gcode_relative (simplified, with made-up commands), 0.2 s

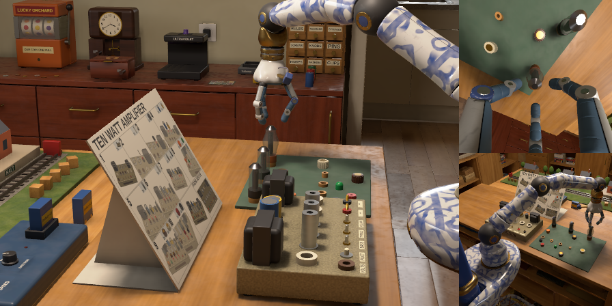R 563 -341 141, 1 0 -100, 100 6 1, 51, tips 0 -34 147, 29 17 146, -29 17 147. Base. Camera 341 1435 594, 17 -94 -30, -98 -18 0

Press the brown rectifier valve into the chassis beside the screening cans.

G91 G1 X-0.1 Y0.0 Z-25.4 A0.0 B0.0 C0.0 S51.3
